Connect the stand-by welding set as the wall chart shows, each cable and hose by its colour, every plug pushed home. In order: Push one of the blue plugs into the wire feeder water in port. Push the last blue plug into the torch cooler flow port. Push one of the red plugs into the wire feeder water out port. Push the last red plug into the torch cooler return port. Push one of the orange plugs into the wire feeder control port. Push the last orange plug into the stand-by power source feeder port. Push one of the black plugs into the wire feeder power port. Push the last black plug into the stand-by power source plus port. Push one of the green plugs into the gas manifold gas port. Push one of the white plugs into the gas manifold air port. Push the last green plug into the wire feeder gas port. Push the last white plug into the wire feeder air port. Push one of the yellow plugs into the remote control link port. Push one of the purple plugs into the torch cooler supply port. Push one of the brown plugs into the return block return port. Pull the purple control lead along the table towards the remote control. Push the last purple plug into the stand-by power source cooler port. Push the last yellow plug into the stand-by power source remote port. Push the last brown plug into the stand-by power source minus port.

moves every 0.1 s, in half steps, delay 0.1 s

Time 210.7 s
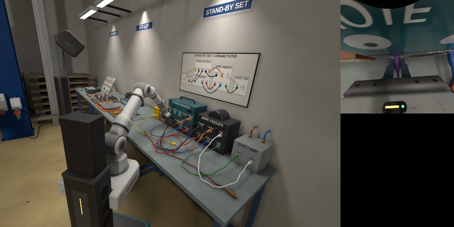C518 R507646607538588529562499421017e454551514

hold
hold
hold
R500496500
R496482495503500499500
R489466488504498498506
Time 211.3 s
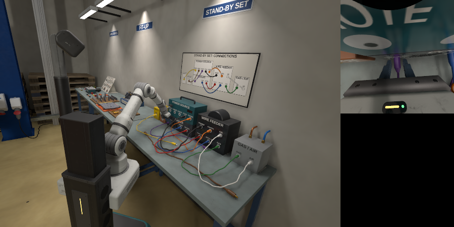C518 R507645607538588529562499421031e454550513

R477452480501488498500
R467450474500478500500
R463456466500470500500
R459464461500464500500
R456474461497462501500
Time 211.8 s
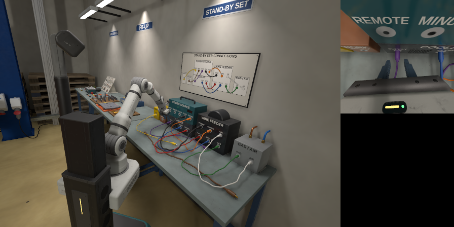C518 R499634600533587537575500434037e449538501

R456480461497462501500
R457486460499462502500
R457488460500462500500
R458492463500462500500
R458496463499462502500
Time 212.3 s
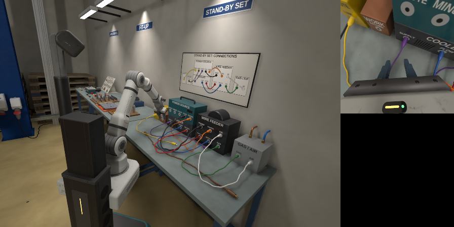C518 R487629589518587545593499464037e445529488

R459500464499460502500
R459502464498460499500
R459504464498462499500
R458508463499462502500
R458510463499460502500
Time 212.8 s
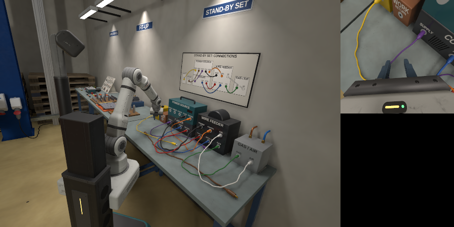C518 R476629580502588548600499499037e443525481

R458512465500460500500
R457514467500462500500
R456518464500462500500
R455524463498462499500
R455528466498462499500
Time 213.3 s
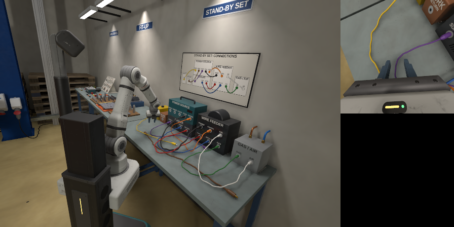C518 R464633570485588546594498534037e442524477

R455534470499462502500
R460538474499466502500
R472534484500476500500
R482524491500484500500
R491512496500492500500
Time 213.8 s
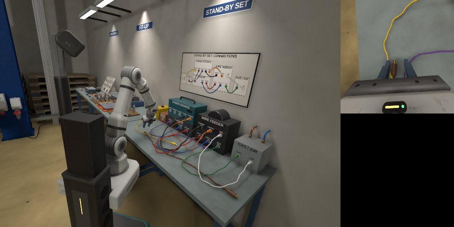C518 R454642563473588539580498560037e443525481

hold
hold
hold
R498500503495502497484
R496500507490504493500
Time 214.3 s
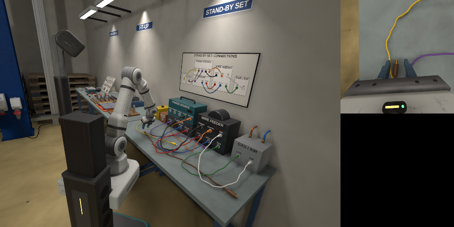C518 R454643563473589537579499561034e443526481

R492504512483508489500
R490510515477512485500
R490514515473512482500
R494516513472514481500
R496518509472514481500
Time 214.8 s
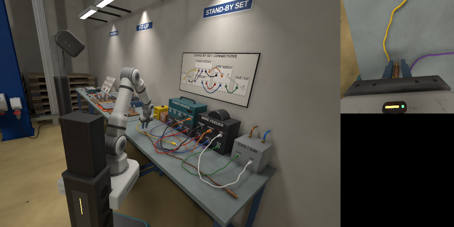C518 R451646567488597519585500553021e439528488

R497520508472514484500
R499522504475512486500
R502522501481510490500
R499526497489506495500
R501532496497502498500
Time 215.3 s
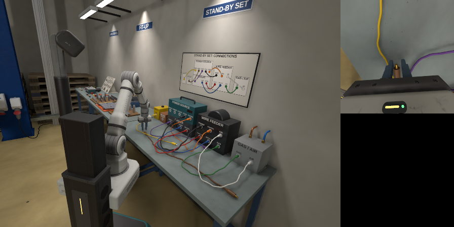C518 R451652568500600500589500545021e437534498

R502528497
R502518497500500500510
R499508497
R497502498
hold
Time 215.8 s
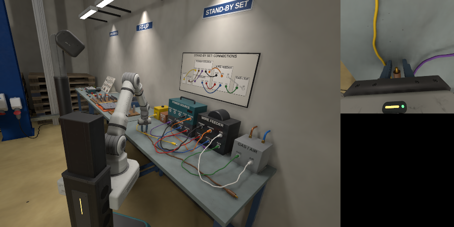C518 R451657567500600500589500545031e438535500

R499500497
R504500493
R506500487
R508500484
R508500484
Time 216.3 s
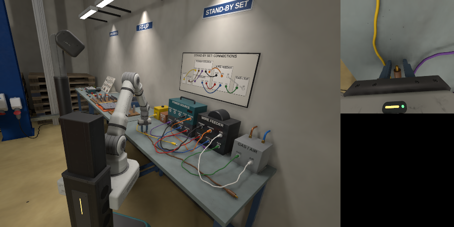C518 R452657565500600500589500545031e438534499

R508500484
R509500482
R509500482
R508500484
R508500484
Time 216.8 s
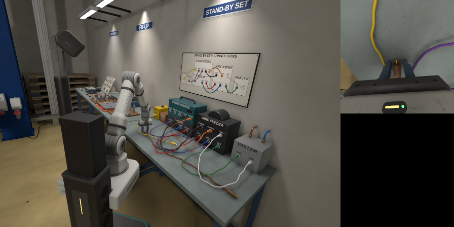C518 R454657560500600500589500545031e439533496

R508500484
R508500481
R508500481
R508500484
R508500488
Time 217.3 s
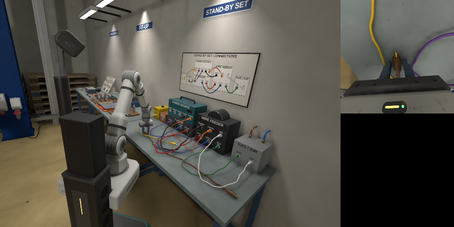C518 R456657556500600500589500545031e440531494

R504498493505500503500
R500498500511498505500
R496498502519498510500
R494498506526500515500
R497498505532500516500
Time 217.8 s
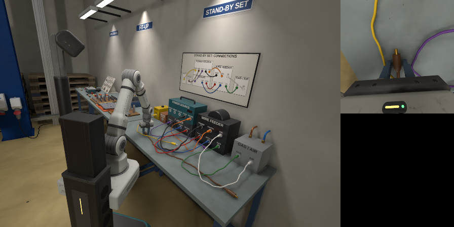C518 R456656556493599514589501545031e441529489

R496498507534500518500
R495498508532500516500
R497498508531500515500
R498498506523500513500
R498500506516500508500
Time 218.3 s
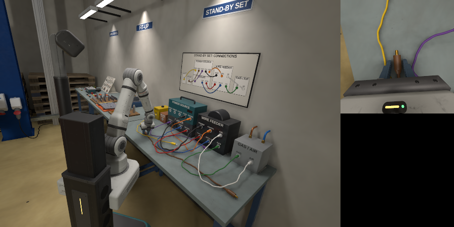C518 R456656557479589540589500545031e445527485

hold
hold
hold
hold
R499502504500500500468
hold
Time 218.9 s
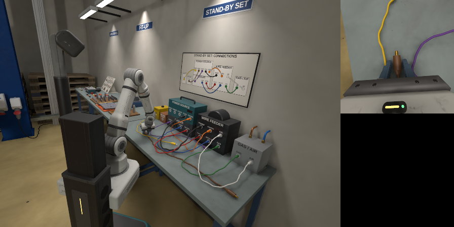C518 R456656557478588543589500545031e446528485

hold
hold
R501498503
R499484502
R499466502503500502500
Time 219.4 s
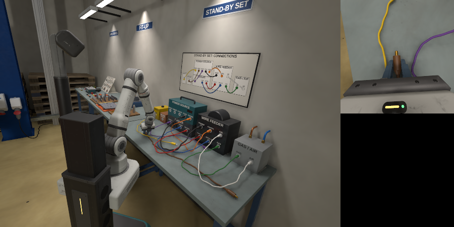C518 R456655558478588543589500545020e445527484

R499438502513500506500
R499420502522500510500
R498412503529500514500
R496412507531500518500
R496412509531500518500
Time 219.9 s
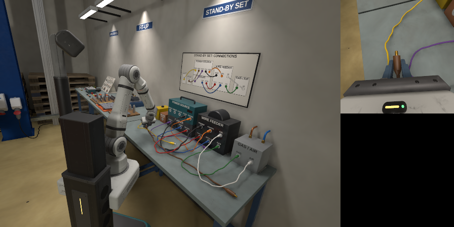C518 R455634559470574560589500545020e442521470

R493412510531500515500
R489420510522500510500
R481432511510500507500
R459444523502500501500
R433452537497502498500
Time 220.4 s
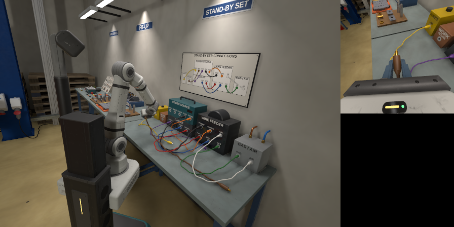C518 R450614562464561570589500545020e436518459

R414464544493502496500
R407478547492502497500
R408486549492502497500
R405492550492502497500
R405496550493502496500
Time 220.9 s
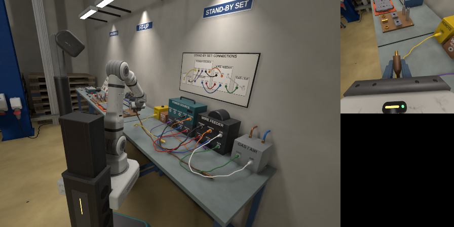C518 R425609575468568567590500543020e429518460

R406500548493502496500
R406502548492502497500
R406504548494502498500
R406508548494504498500
R406510548492504497500
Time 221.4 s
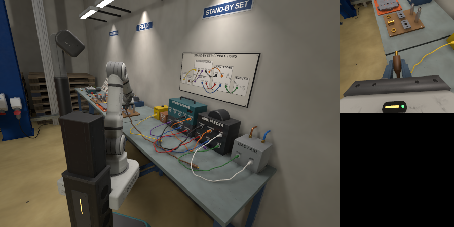C518 R400610589472573563591500541020e424521472

R409510548492502497500
R417510543494502498500
R436506532
R458502520498502499500
R482500510
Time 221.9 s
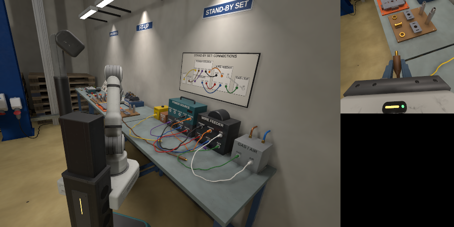C518 R380612599475576559592500540020e416526483

R495500504
hold
hold
hold
hold
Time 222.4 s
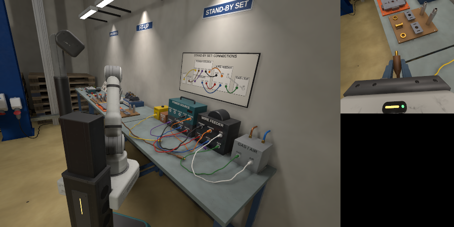C518 R379612599475576559592500540020e415526484

R508502513
R515506532
R518508560
R519510580
R533514577500506500500
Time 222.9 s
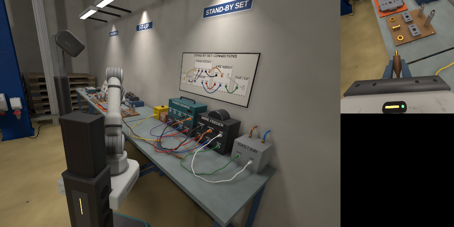C518 R383614611475577559592500540020e416531494

R553518558500514500500
R575520539498524499500
R590528528496532499500
R596532518496536499500
R596530510495538497500
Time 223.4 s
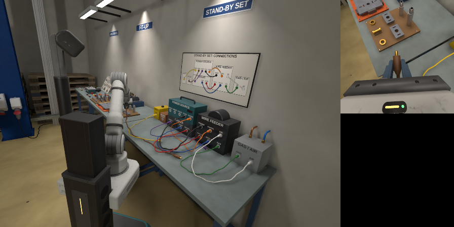C518 R403621622488578561598501518020e420536502

R592528503494538498500
R588528500496538499500
R587528499496538499500
R585528498494538498500
R584528495494538501500
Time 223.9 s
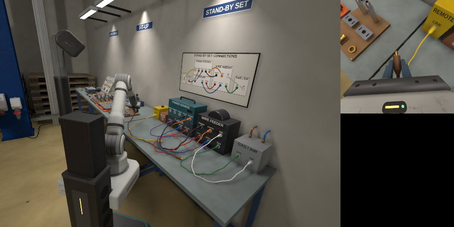C518 R427629623510581557598500483020e424539506

R583528494494536501500
R585526494494536501500
R584528495494538501500
R585532498496538502500
R587532499496538502500
